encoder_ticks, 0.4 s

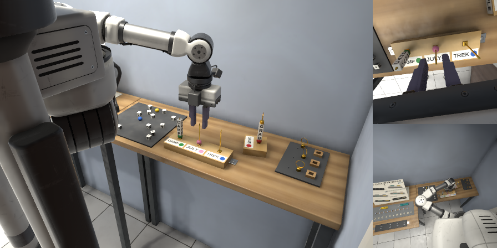R joints -69 104 92 129 80 80 108, 611 28 903, 0 0 -100, 23 -97 0, 26. Torso joints 619. Base. Camera 50 -386 1323, 66 54 -52, 63 -77 -1
1260,3231,3096,3516,2959,2953,3276,26,619,0,0,2048

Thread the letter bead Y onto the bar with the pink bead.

1159,3242,3064,3462,2919,2986,3325,23,619,0,0,2048
